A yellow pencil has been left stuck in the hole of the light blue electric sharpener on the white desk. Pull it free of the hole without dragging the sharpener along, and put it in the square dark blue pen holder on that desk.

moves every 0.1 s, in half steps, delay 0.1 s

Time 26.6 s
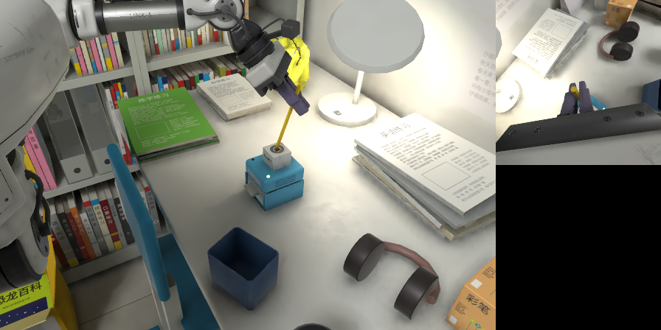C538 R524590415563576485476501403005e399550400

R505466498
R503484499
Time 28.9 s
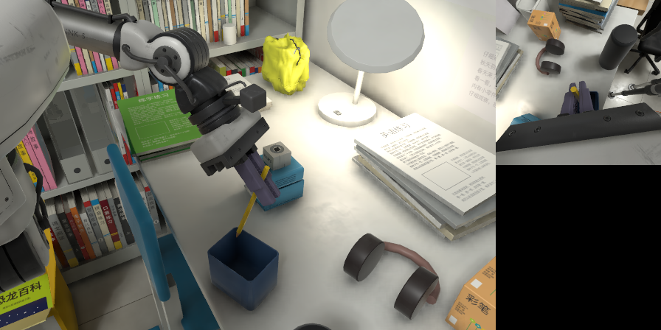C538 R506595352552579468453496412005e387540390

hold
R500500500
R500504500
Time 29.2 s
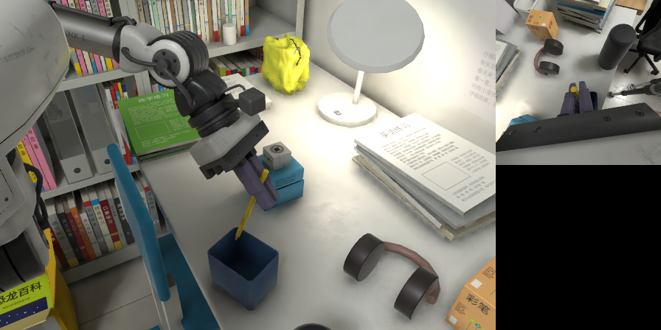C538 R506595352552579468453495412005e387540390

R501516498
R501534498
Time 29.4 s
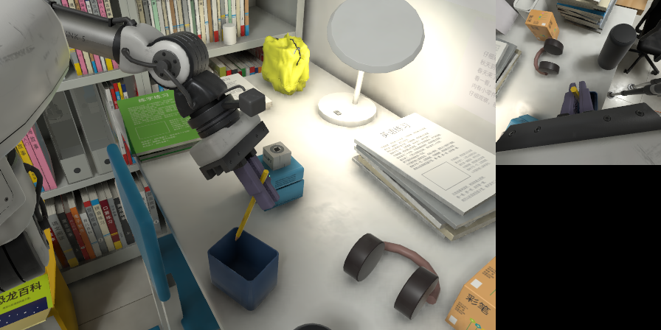C538 R506597352552579468453495412005e387540390

R503566499501500498500
R503592499
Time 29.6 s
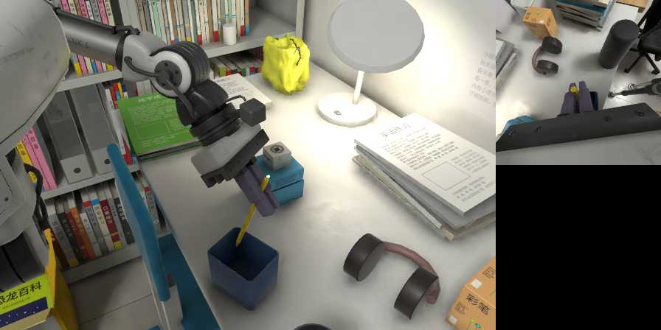C538 R506605352553579468453496412005e388540391

R501598498
R498584499e534492509
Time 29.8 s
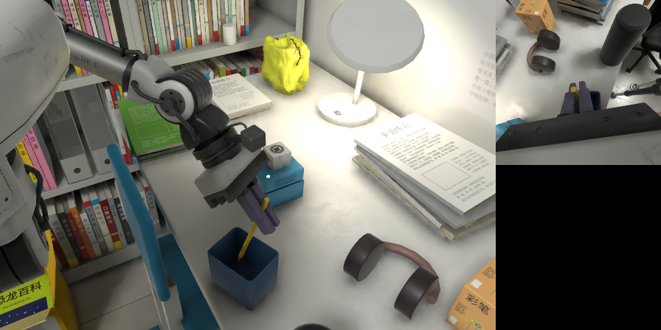C538 R506613352553579468453496412005e391541393

R498558499
R499534502
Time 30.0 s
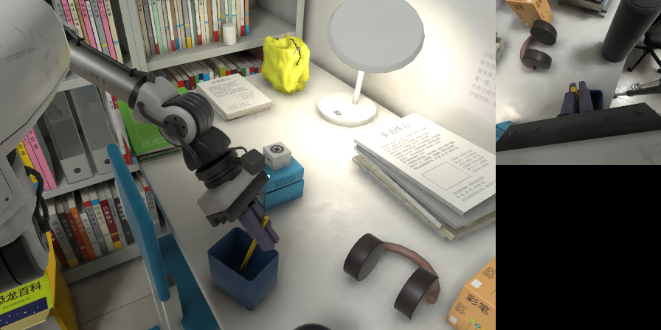C538 R506620352553579468453496412005e394540394

R500516500
hold
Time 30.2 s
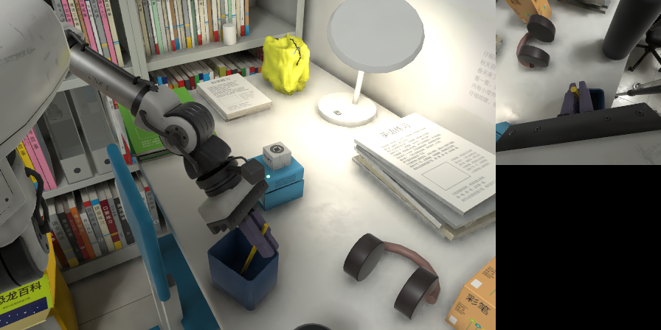C538 R506622352553579468453496412005e395540394

hold
hold
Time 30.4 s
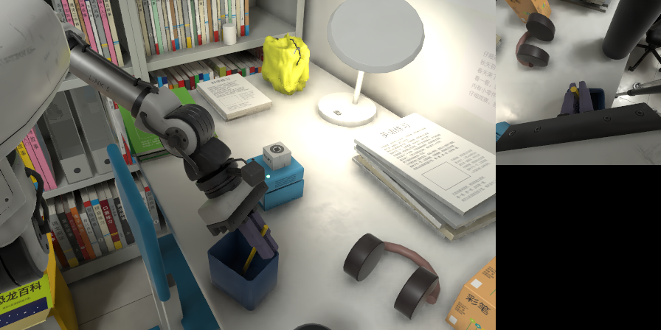C538 R506622352553579468453496412005e395540394

R500500500500500500529
hold
hold
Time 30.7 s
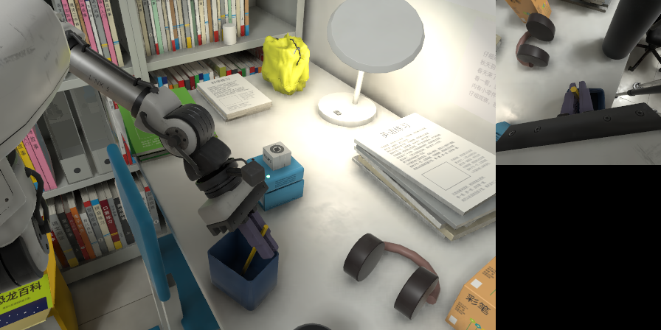C538 R506622352553579468453496412009e395539394

hold
hold
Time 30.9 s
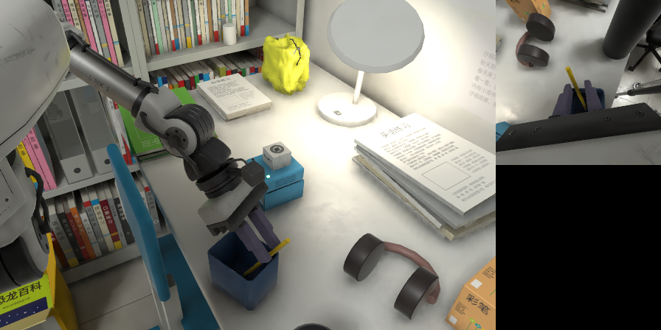C538 R506622352553579468453496412034e395539394

hold
R499490502500500500535
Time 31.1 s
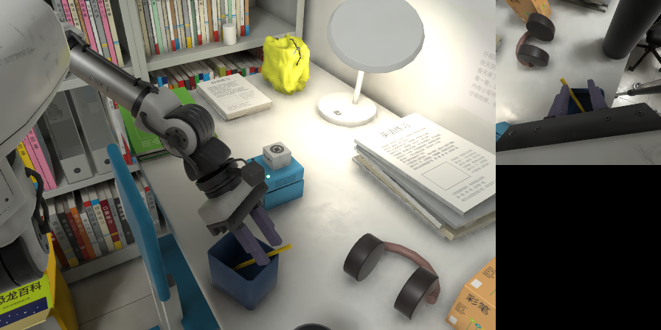C538 R506622352553579468453496412041e395539394

R495476504
R488450509
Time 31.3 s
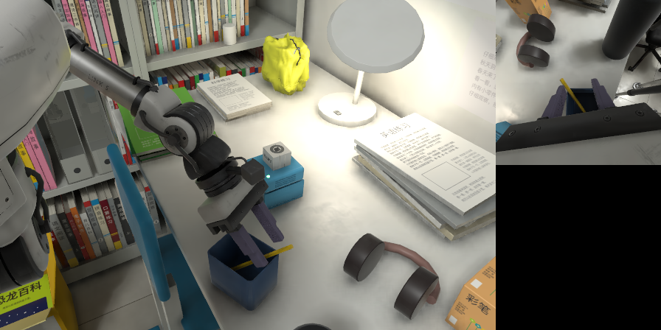C538 R505619352553579469453496412069e394540393

R476422515
R466404520
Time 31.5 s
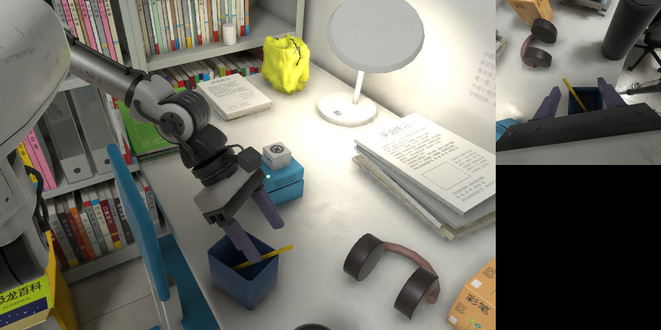C538 R503610354553579469453496412069e387542391

R460404524
R464422521e441518471
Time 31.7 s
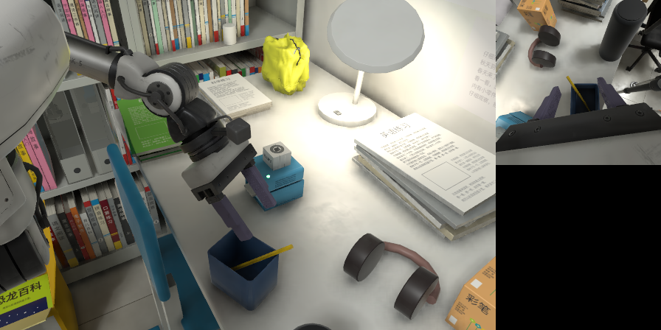C538 R498600357553579469453496412069e379544388

R473448517
R484472509
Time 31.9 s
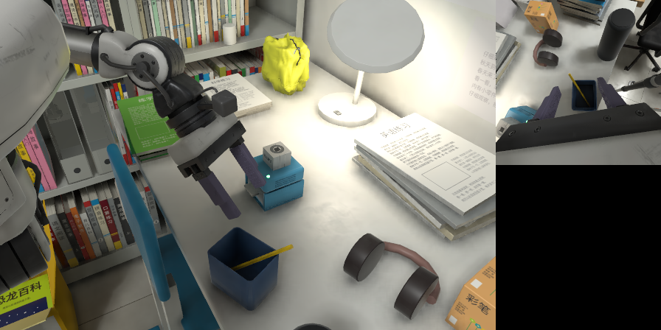C538 R496595358553579469453496412069e375546385

hold
R500498500
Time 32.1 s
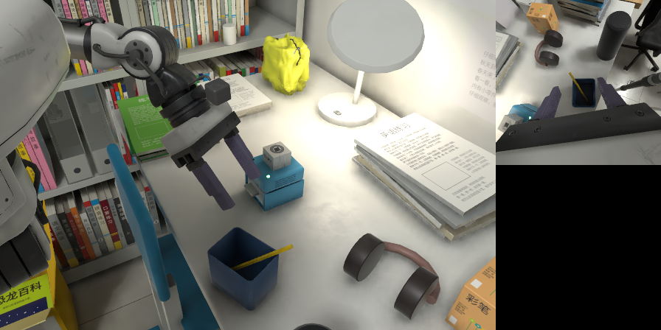C538 R495595358553579469453496412069e374546385

hold
hold
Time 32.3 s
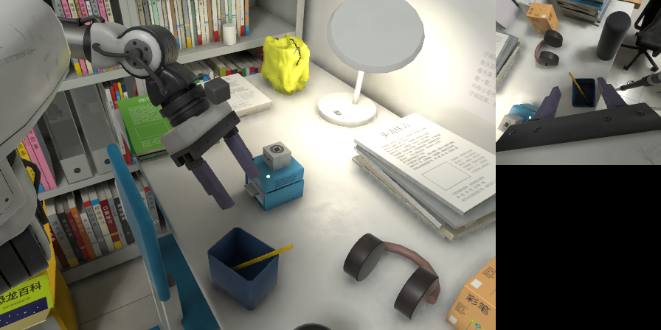C538 R495595358553579468453496412069e374546385

hold
hold
